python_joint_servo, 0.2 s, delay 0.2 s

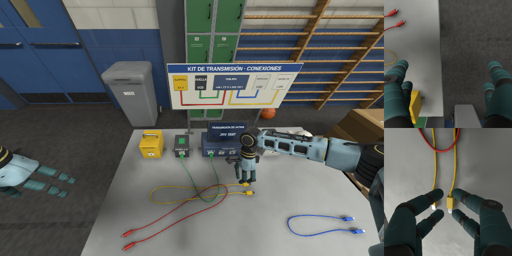R joints 81 50 -107 98 94 -82 42, 392 -242 55, -33 -4 -94, 94 7 -33, 12, tips 18 -14 131, 19 14 131, -19 14 131, -19 -14 131. L joints 91 113 -80 131 97 -98 -71, 286 429 254, 0 0 -100, 0 100 0, 112, tips 19 66 131, 19 -66 131, -19 -66 131, -19 66 131. Torso joints 735. Base. Camera 134 0 639, 71 -1 -70, -1 -100 0
right.servo_j([1.416, 0.880, -1.868, 1.705, 1.636, -1.423, 0.732])
right.gripper.move(0.012)
right.move_thumb(0.018, -0.014, 0.131)
right.move_index(0.019, 0.014, 0.131)
right.move_middle(-0.019, 0.014, 0.131)
right.move_ring(-0.019, -0.014, 0.131)
left.servo_j([1.593, 1.966, -1.399, 2.294, 1.687, -1.717, -1.238])
left.gripper.move(0.112)
left.move_thumb(0.019, 0.066, 0.131)
left.move_index(0.019, -0.066, 0.131)
left.move_middle(-0.019, -0.066, 0.131)
left.move_ring(-0.019, 0.066, 0.131)
torso.move(0.735)
base.move(0.000, 0.000, 0.000)

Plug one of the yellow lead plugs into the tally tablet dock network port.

right.servo_j([1.373, 0.842, -1.912, 1.642, 1.613, -1.331, 0.713])
left.servo_j([1.593, 1.967, -1.400, 2.295, 1.687, -1.716, -1.238])
